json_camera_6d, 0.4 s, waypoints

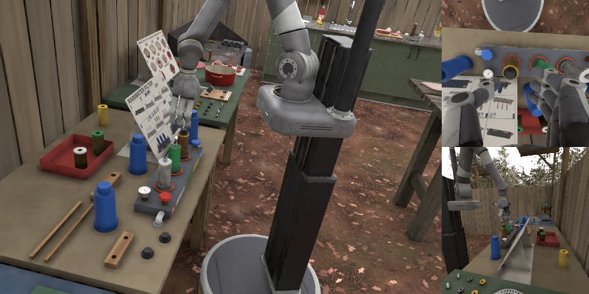R -144 -112 1387, -12 87 47, -19 44 -88, 62, tips 0 -43 176, 30 41 178, 0 42 178, -30 41 178. Base. Camera 813, 12 -87 -48
{"arm": {"position": [-0.144, -0.112, 1.387], "rotation": [0.974, 0.197, -0.108, -0.187, 0.445, -0.876], "gripper": 0.062, "thumb": [0.000, -0.043, 0.176], "index": [0.030, 0.041, 0.178], "middle": [0.000, 0.042, 0.178], "ring": [-0.030, 0.041, 0.178]}, "base": [0.000, 0.000, 0.000]}

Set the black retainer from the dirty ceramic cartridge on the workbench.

{"arm": {"position": [-0.143, -0.110, 1.403], "rotation": [0.975, 0.191, -0.110, -0.187, 0.455, -0.871], "gripper": 0.062, "thumb": [0.000, -0.043, 0.176], "index": [0.030, 0.041, 0.178], "middle": [0.000, 0.042, 0.178], "ring": [-0.030, 0.041, 0.178]}, "base": [0.000, 0.000, 0.000]}
